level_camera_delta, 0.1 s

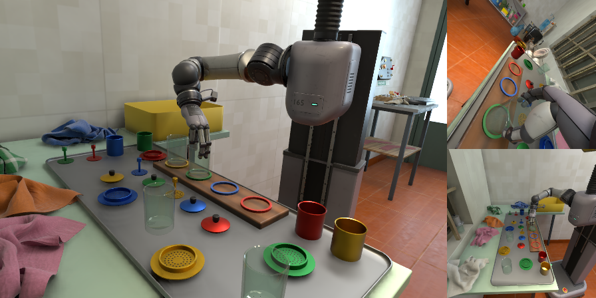R -49 236 728, 0 100 0, 38 0 -92, 51, tips 13 8 105, 20 71 105, 5 71 105, -8 36 47. Base. Camera 327, 2 30 95, 100 -6 0

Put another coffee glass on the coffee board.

R500500500500500500501t500498500i500501500m500502500r500500500 B500500500
